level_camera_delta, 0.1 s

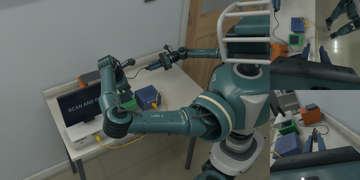R 76 1048 1321, -91 37 -16, -19 -6 98, 17. L -40 859 920, 39 89 23, 29 12 -95, 32. Base. Camera 1182, -1 68 73, 100 2 0

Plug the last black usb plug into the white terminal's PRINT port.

R459481467501495503483 L499495496500494496500 B500500500
